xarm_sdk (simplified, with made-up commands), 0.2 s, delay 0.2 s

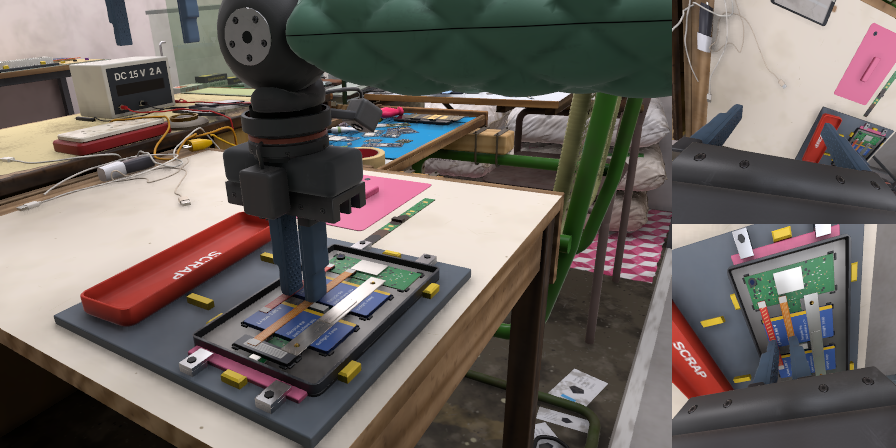R 590 79 31, 0 0 -100, -10 -99 0, 16. L 777 399 235, 0 0 -100, 0 -100 0, 110. Camera 239 -161 253, 80 46 -37, 48 -88 -6
right.set_servo_cartesian([590.4, 78.7, 30.5, 179.9, -0.3, -6.0])
right.set_gripper_position(124)
left.set_servo_cartesian([776.9, 399.1, 235.3, 179.9, 0.1, 0.0])
left.set_gripper_position(850)

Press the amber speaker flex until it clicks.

right.set_servo_cartesian([590.5, 79.6, 38.7, 179.8, -0.1, -6.0])
right.set_gripper_position(122)
left.set_servo_cartesian([778.7, 399.8, 233.9, 179.9, 0.2, 0.0])
